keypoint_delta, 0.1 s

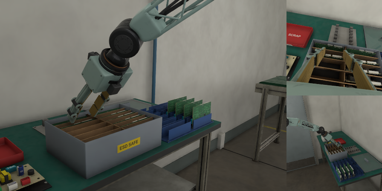R -201 276 844, -47 77 42, 67 0 75, 78. Base. Camera 1160, 1 24 97, 100 -2 0

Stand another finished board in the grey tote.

R515472516502503500503501499 B500500500
